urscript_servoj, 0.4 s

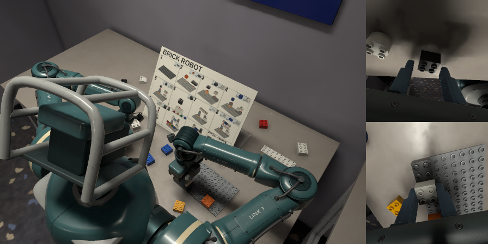R joints 94 23 -88 127 -85 90 18, 286 -36 49, -1 0 -100, 100 -6 -1, 31. L joints 108 66 -116 135 113 -99 48, 217 272 29, -50 15 -86, -31 -95 1, 45. Torso joints 257. Base. Camera -72 -341 856, 50 44 -74, 64 -76 -2
servoj([1.6423, 0.4045, -1.5406, 2.2215, -1.4764, 1.5743, 0.3083]) # right
rq_move(184) # right
servoj([1.8799, 1.1460, -2.0166, 2.3527, 1.9636, -1.7199, 0.8447]) # left
rq_move(152) # left
set_torso([0.257])
set_base([0.000, 0.000, 0.0000])

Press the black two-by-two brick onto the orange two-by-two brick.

servoj([1.6334, 0.4005, -1.5505, 2.2216, -1.4898, 1.5681, 0.3107]) # right
rq_move(207) # right
servoj([1.8483, 1.1394, -2.0309, 2.3487, 1.9228, -1.6974, 0.8354]) # left
rq_move(207) # left
